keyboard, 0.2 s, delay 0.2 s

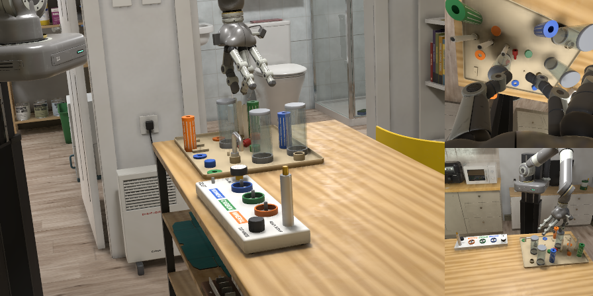R 22 350 2040, 3 100 -6, 48 -6 -88, 26, tips 0 -26 176, 30 125 157, 0 24 178, -30 125 156. Base. Camera 534, -2 25 97, 100 7 0

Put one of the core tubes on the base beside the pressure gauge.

> a5 f4 w51 q5
